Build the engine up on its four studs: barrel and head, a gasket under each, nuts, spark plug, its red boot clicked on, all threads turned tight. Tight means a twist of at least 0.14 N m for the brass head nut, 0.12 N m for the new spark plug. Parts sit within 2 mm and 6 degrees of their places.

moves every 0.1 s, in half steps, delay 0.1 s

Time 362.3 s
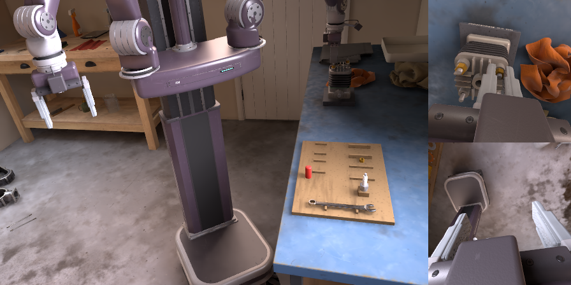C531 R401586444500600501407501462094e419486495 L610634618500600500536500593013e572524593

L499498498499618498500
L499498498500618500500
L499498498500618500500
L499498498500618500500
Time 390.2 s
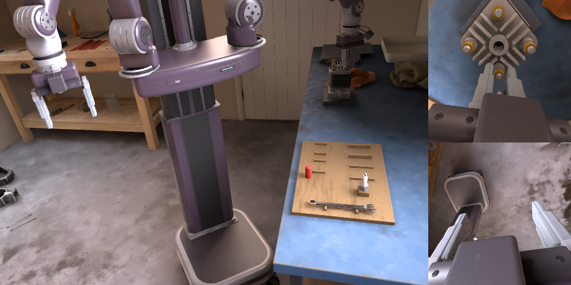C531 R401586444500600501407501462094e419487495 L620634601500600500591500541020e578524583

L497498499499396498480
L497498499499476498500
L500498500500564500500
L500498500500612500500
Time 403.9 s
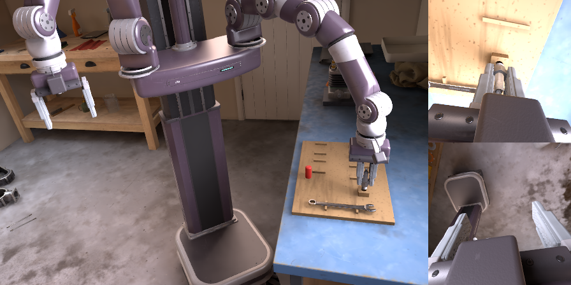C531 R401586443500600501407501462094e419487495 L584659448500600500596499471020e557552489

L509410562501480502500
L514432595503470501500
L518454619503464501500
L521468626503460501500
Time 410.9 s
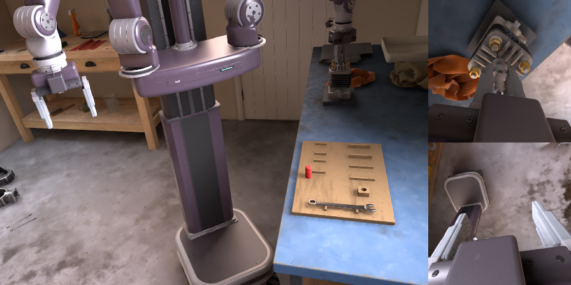C531 R401586444500600501407501462094e419487495 L615632609500600500400500493020e575522587

L497498499500622500500
L497498499500612500500
L498498501500572500500
L498498501500528500500
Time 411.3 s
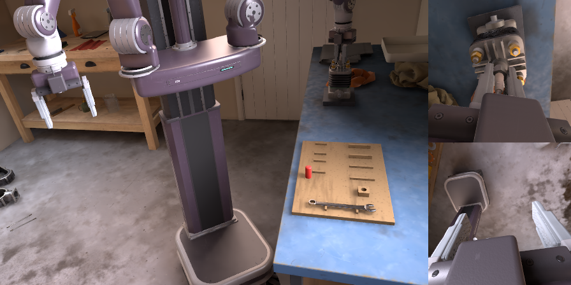C531 R401586444500600501407501462094e419487495 L615632609500600500427500569020e575522587

hold
hold
L498498501500452500510
L498498501500404500500
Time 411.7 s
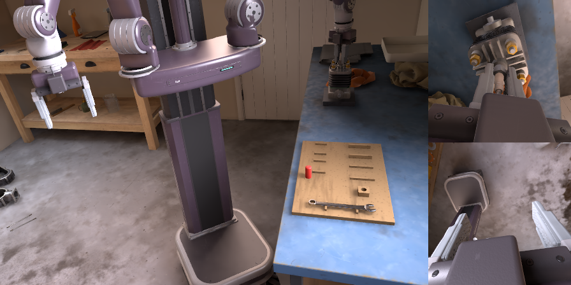C531 R401586444500600501407501462094e419487495 L615632609500600500429500570021e575522587

L499500498500382500500
L499500498500380500500
L499498498500380500500
L497498499500380500500
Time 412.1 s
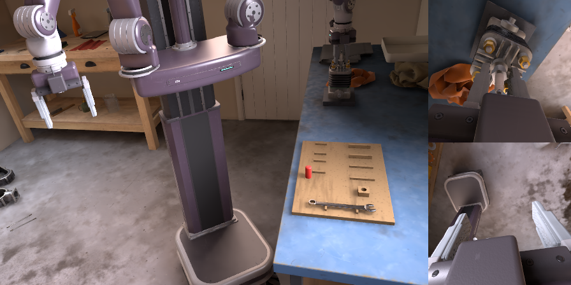C531 R401586444500600501407501462094e419487495 L615632610501600500400501493030e575522587

L497498499500380500500
L497498499500380500500
L500496500500380500500
L500498500500380500500
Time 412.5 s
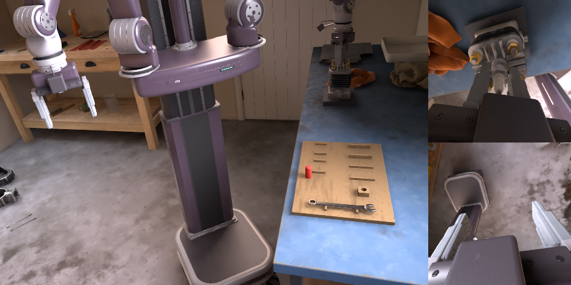C531 R401586444500600501407501462094e419487495 L615632609501600500441501419030e574522587

L499498498498380501500
L497498499498380501500
L498498501500382500500
L497498499500382500500
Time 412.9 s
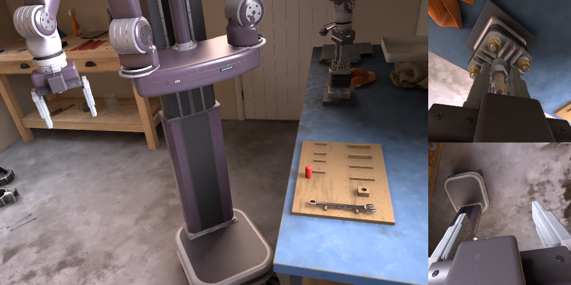C531 R401586444500600501407501462094e419487495 L615632610500600500524500403030e574522587

L499498498500380500500
L499498498500380500500
L499498498500380500500
L497498499500380500500
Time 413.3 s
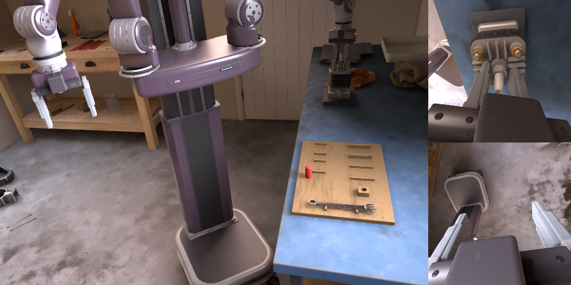C531 R401586444500600501407501462094e419487495 L615632609500600500590500456030e575522587

L498498501500380500500
L498498501500380500500
L500498500500380500500
L499498498500382500500
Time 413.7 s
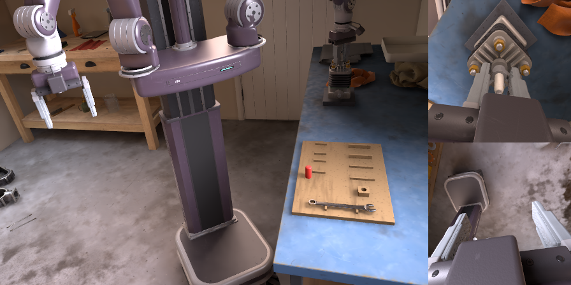C531 R401586444500600501407501462094e419487495 L615632610500600500591500541030e574522587

L499498498500382500500
L497498499500396500470
L498498501502476499500
L498498501502566499500
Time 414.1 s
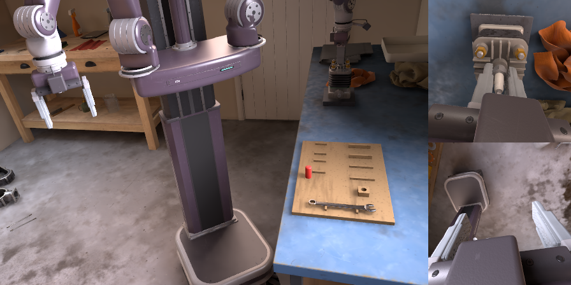C531 R401586444500600501407501462094e419487495 L615632609500600500539500592021e575522587

L498498501500612500500
L498498501500620500500
L498498501500620500500
L498498501500620500500
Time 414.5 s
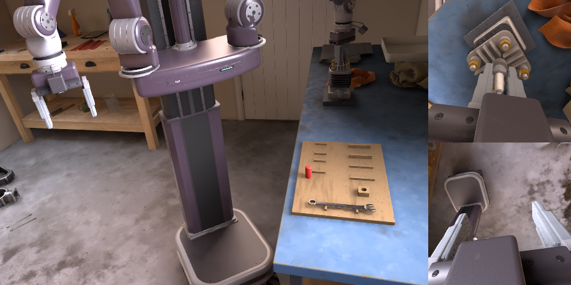C531 R401586444500600501407501462094e419487495 L615632609500600500592500539021e574522587

L498498501500620500500
L498498501500620500500
L498498501500620500500
L500498500500620500500
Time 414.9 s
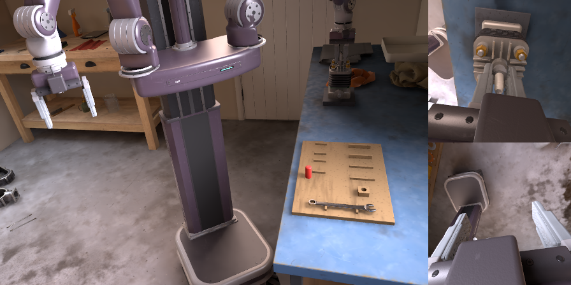C531 R401586444500600501407501462094e419487495 L615632609500600500589500454021e574522587

L500498500500620500500
L500498500500620500500
L500498500500620500500
L500498500500620500500
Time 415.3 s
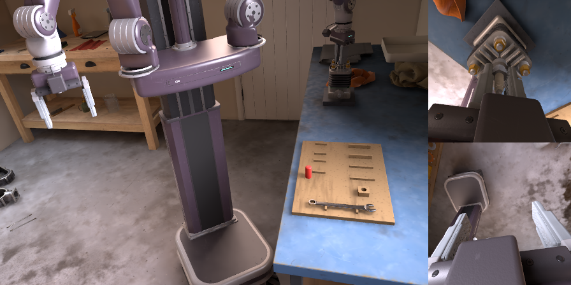C531 R401586444500600501407501462094e419487495 L615632609500600500522500402021e575522587

L500498500500620500500
L500498500500620500500
L500498500500620500500
L500498500500620500500
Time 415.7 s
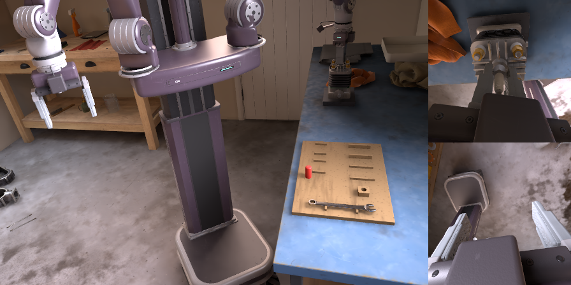C531 R401586444500600501407501462094e419487495 L615632609500600500439500421021e574522587

L499498498500622500500
Re500502500 L499498498500622500500e506496504
L497498499500620500500
L497498499500620500500
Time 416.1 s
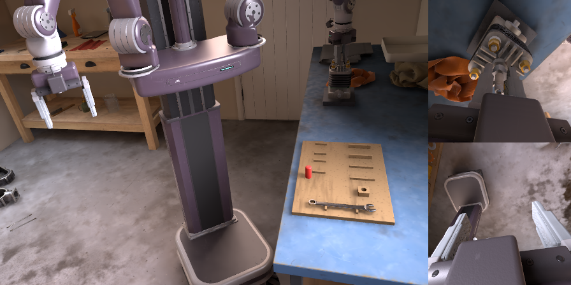C531 R401586444500600501407501462094e419487495 L615632609501600500400501497021e575522587

L497498499500620500500
L497498499500612500500
L497498499500572500500
hold
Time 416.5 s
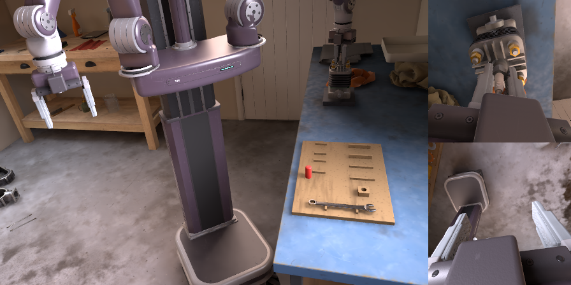C531 R401586444500600501407501462094e419487495 L615632609501600500429500570021e575522588

hold
hold
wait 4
L497498499500454500510
L497498499500406500508
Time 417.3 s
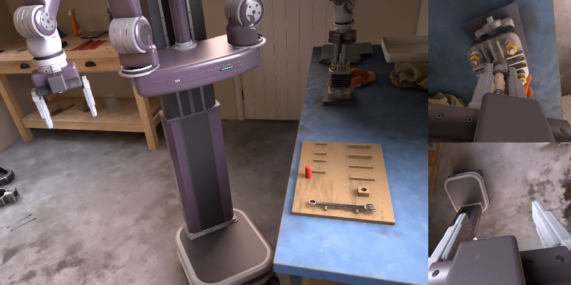C531 R401586444500600501407501462094e419487495 L615632609501600500430500572024e575522588

L497498499500384500500
L497498499500382500500
L498498501500382500500
L500498500500382500500
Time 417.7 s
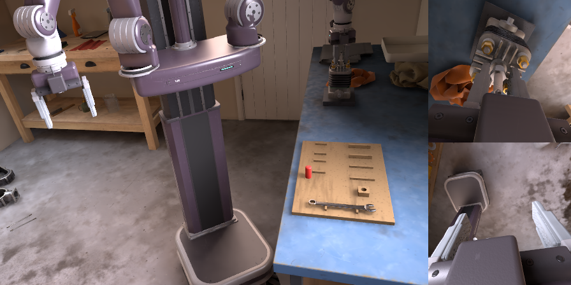C531 R401586444500600501407501462094e419487495 L615632609501600500400501497029e575522588

L499498498500382500500
L499498498500382500500
L497498499500382500500
L497498499500384500500
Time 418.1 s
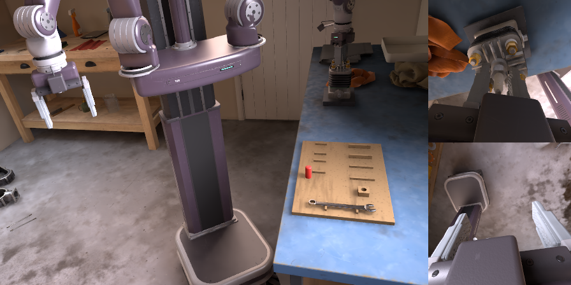C531 R401586444500600501407501462094e419487495 L615632609501600500437501422029e575522588

L498498501498384501500
L500498500498382501500
L499498498500382500500
L499498498500382500500
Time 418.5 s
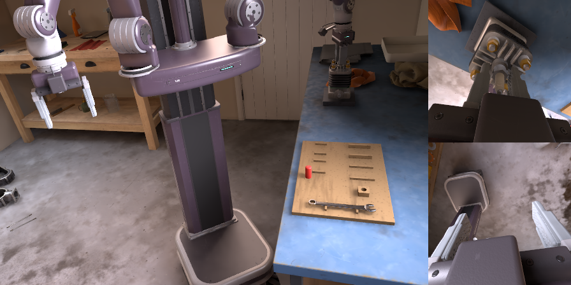C531 R401586444500600501407501462094e419487495 L615632610500600500518500402029e575522588

L497498499500382500500
L497498499500382500500
L497498499500384500500
L498498501500384500500
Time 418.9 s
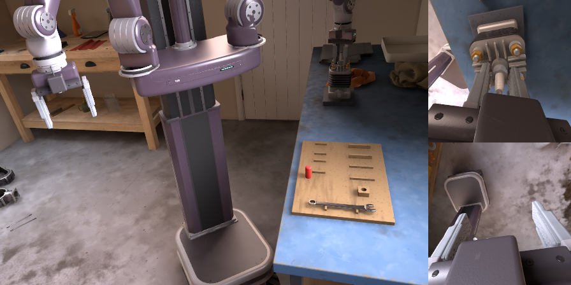C531 R401586444500600501407501462094e419487495 L615632609500600500586500449029e575522588

L498498501500382500500
L499498498500382500500
L499498498500382500500
L497498499500398500471
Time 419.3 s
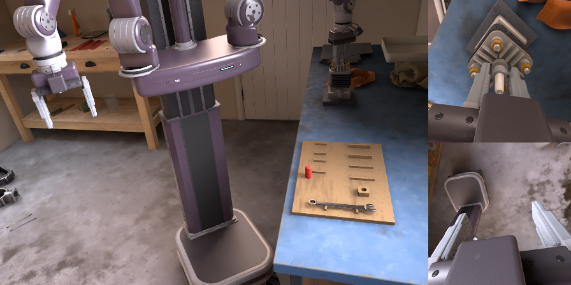C531 R401586444500600501407501462094e419487495 L615632609500600500595500532029e575522588

L497498499500478500500
L497498499500564500500
L497498499500610500500
L497498499500618500500
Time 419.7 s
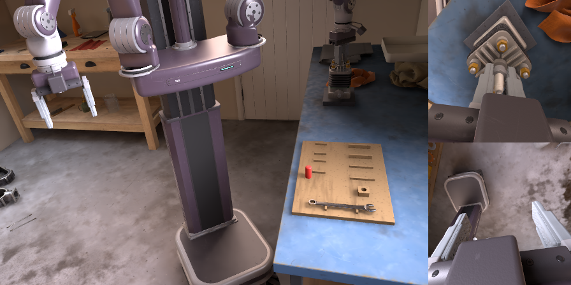C531 R401586444500600501407501462094e419487495 L615632610500600500595500530020e575522588

L497498499500618500500
L497498499500618500500
L497498499500618500500
L497498499500618500500
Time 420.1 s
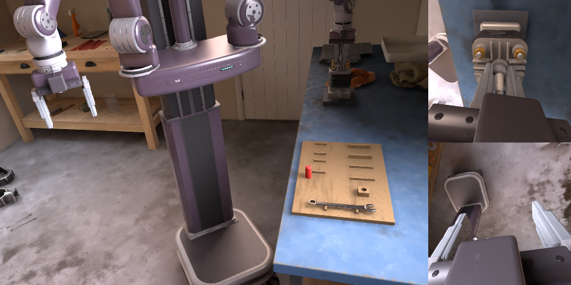C531 R401586444500600501407501462094e419487495 L615632610500600500585500447020e575522587

L497498499500616500500
L497498499500616500500
L496498499500618500500
L496498499500618500500
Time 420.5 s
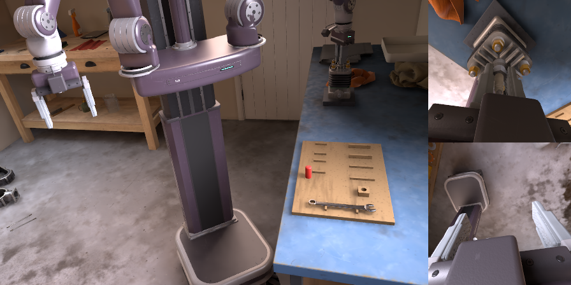C531 R401586444500600501407501462094e419487495 L615632609500600500516500401020e575522587

L496498499500618500500
L496498499500618500500
L496498499500618500500
L496498499500618500500
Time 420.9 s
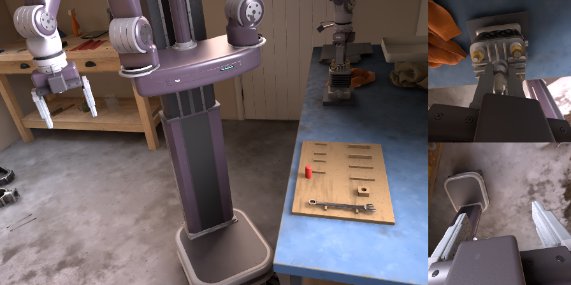C531 R401586444500600501407501462094e419487495 L615632609501600500436501423020e575522587

L496498499500616500500
L496498499500616500500
L496498499500618500500
L496498501500618500500
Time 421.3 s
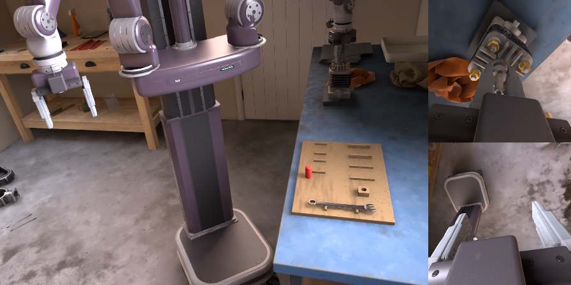C531 R401586444500600501407501462094e419487495 L615632609501600500400501498020e575522587

L498498501500618500500
L498498501500610500500
L498498501500570500500
L498498501500526500500
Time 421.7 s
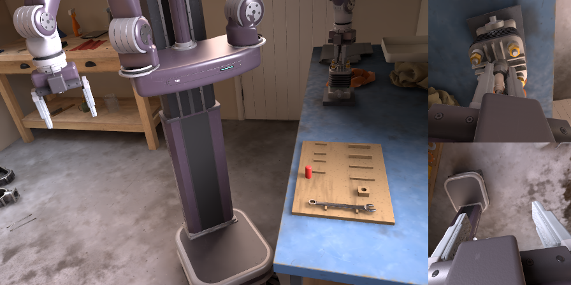C531 R401586444500600501407501462094e419487495 L615632609501600500429501570020e575522588

hold
hold
L498498501500452500510
L498498501500404500500
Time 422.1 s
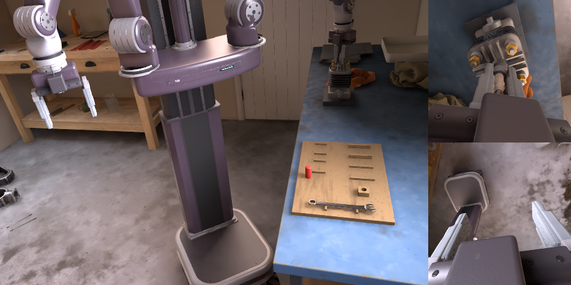C531 R401586444500600501407501462094e419487495 L615632609501600500430501572020e575522588

L498498501501382502500
L497498499501380502500
L499498498500380500500
L499498498500380500500
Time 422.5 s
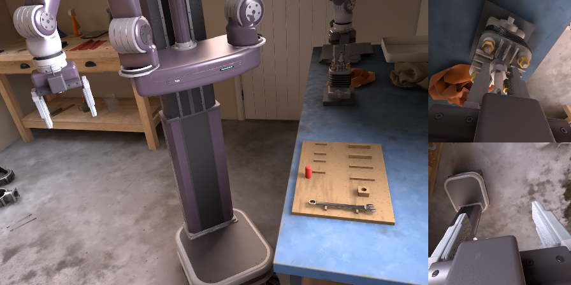C531 R401586444500600501407501462094e419487495 L615632610500600500400500495030e575522587

L497498499500380500500
L497498499500380500500
L497498499500380500500
L499498498500380500500
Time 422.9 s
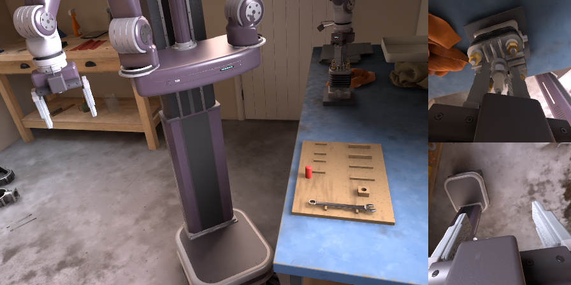C531 R401586444500600501407501462094e419487495 L615632609500600500440500420030e575522588

L499498498500380500500
L500498500500380500500
L498498501500382500500
L497498499500382500500
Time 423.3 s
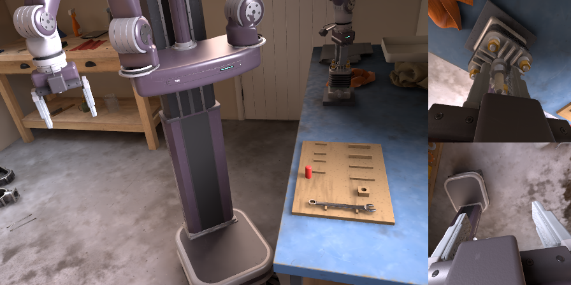C531 R401586444500600501407501462094e419487495 L615632609501600500523500403030e575522587

L497498499500380500500
L499498498500380500500
L499498498500380500500
L497498499500380500500
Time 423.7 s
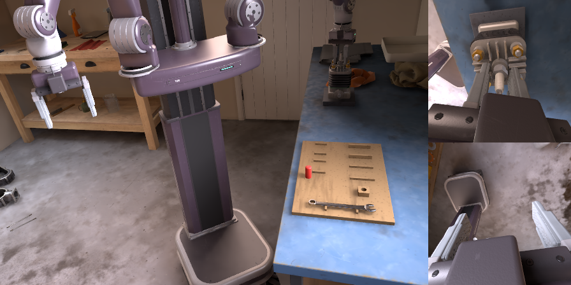C531 R401586444500600501407501462094e419487495 L615632609500600500589500454030e575522587

L498498501500380500500
L498498501500380500500
L497498499500380500500
L497498499500380500500
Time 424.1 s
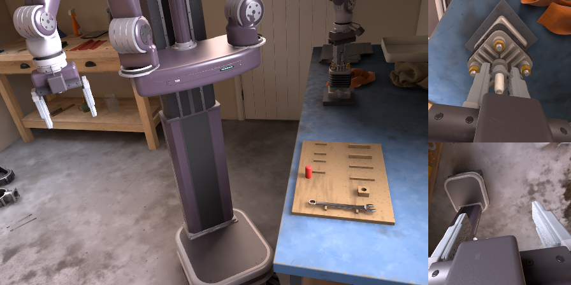C531 R401586444500600501407501462094e419487495 L615632610500600500592500539030e575522587

L499498498500382500500
L499498498502398499470
L499498498502476499500
L497498499500564500500
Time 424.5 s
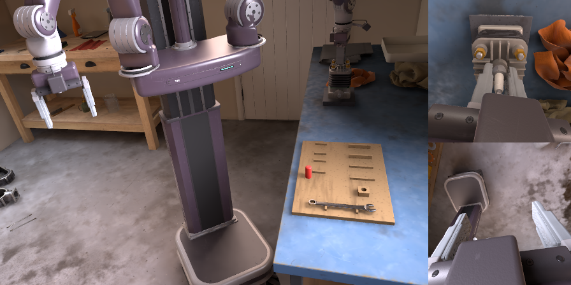C531 R401586444500600501407501462094e419487495 L615632609500600500541500591022e575522587

L497498499500610500500
L497498499500620500500
L497498499500620500500
L497498499500620500500
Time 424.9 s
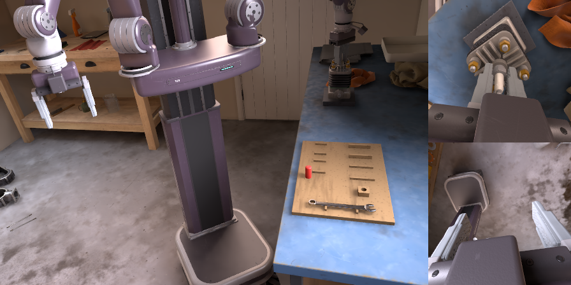C531 R401586444500600501407501462094e419487495 L615632610500600500593500538022e575522587

L497498499500620500500
L497498499500620500500
L497498499500620500500
L497498499498620501500
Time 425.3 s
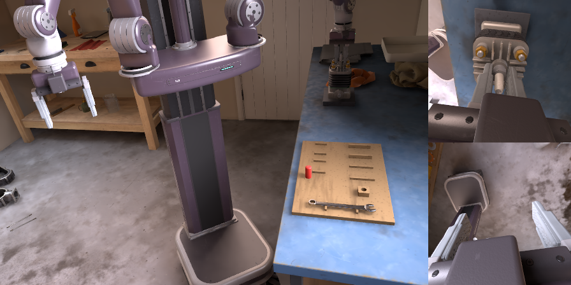C531 R401586444500600501407501462094e419487495 L615632610501600500588500453022e575522587

L497498499498620501500
L497498499500620500500
L497498499500620500500
L497498499500620500500
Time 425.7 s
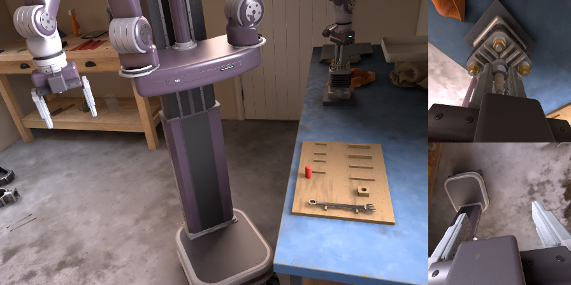C531 R401586444500600501407501462094e419487495 L615632609500600500521500402022e575522587

L496498499500620500500
L496498499500620500500
L496498499500620500500
L496498499500620500500
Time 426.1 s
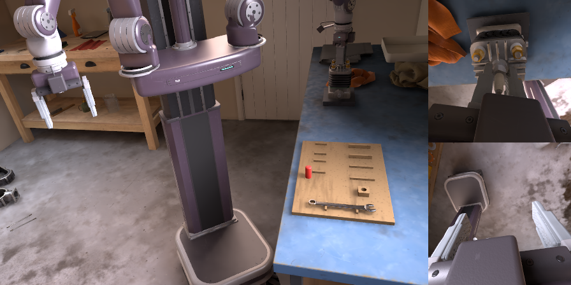C531 R401586444500600501407500462094e419487495 L615632609500600500438500421022e575522587

L496498499500620500500
L496498499500620500500
L497498499500618500500
L497498499500618500500
